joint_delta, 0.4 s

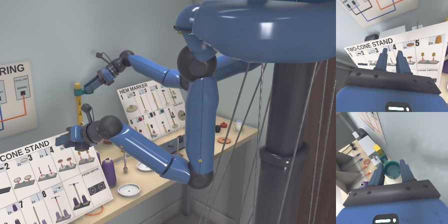R joints -15 54 53 38 -66 134, 783 107 322, 43 70 -57, 85 -52 -1, 44. L joints 42 -9 135 27 -68 122, 464 441 273, 87 23 -44, -3 -87 -50, 27. Torso joints 693. Base. Camera -564 1035 822, 63 -69 -36, -73 -68 1

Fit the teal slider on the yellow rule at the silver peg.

R500484404539586419490 B500500500
